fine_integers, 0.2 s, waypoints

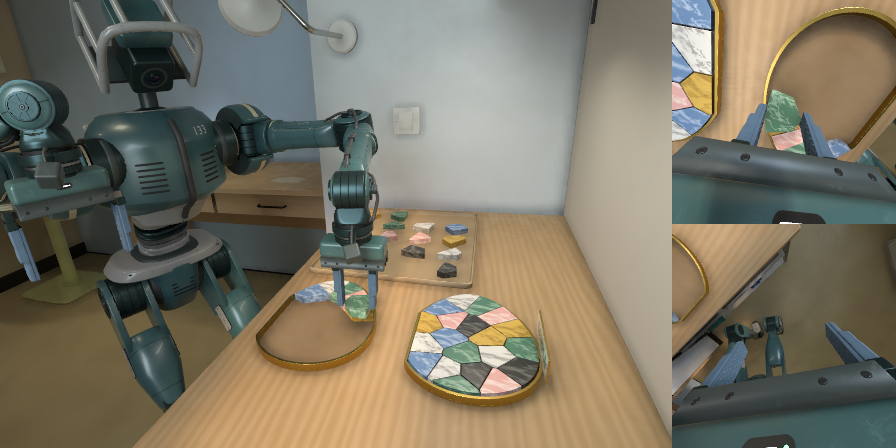R 341 -257 229, 0 0 -100, 0 -100 0, 110. L 536 100 60, -1 1 -100, -88 -48 1, 48. Base. Camera 980 -355 444, -68 64 -35, 70 71 -7
34061,-25702,22860,31411,-5,-5,11000,53615,10007,6047,-27049,15974,258,4775,0,0,0

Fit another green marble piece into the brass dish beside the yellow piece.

34022,-25689,22872,31418,-4,-9,11000,54566,8823,5147,-26911,16047,139,4406,2,-3,0
